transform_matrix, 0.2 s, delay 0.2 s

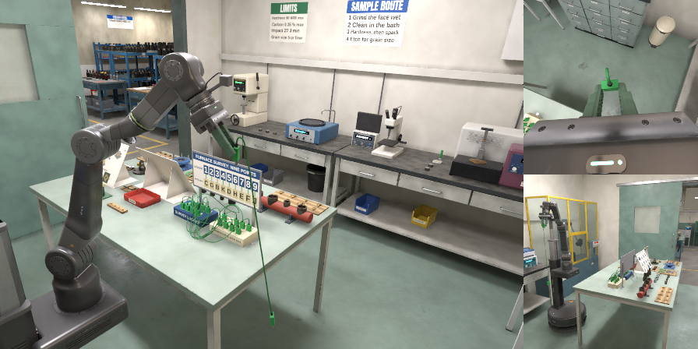R 273 -532 694, 26 -51 -82, -89 -46 0, 24. Base. Camera -323 -1086 948, 74 57 -36, 62 -78 4
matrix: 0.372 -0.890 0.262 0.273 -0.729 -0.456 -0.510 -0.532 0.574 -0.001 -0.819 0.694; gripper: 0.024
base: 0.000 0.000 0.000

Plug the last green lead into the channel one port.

matrix: 0.372 -0.890 0.263 0.273 -0.728 -0.455 -0.512 -0.532 0.575 -0.001 -0.818 0.695; gripper: 0.000
